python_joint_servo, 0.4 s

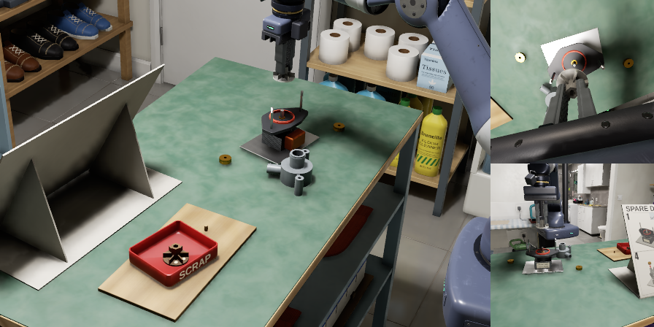R joints 27 54 37 0 89 -7, 607 -274 200, 0 0 -100, -33 -94 0, 15. Torso joints 527. Camera 159 1270 969, 27 -80 -54, -94 -34 3
arm.servo_j([0.465, 0.938, 0.652, 0.000, 1.554, -0.129])
arm.gripper.move(0.015)
torso.move(0.527)

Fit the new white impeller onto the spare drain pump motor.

arm.servo_j([0.472, 0.936, 0.657, -0.003, 1.544, -0.124])
arm.gripper.move(0.000)
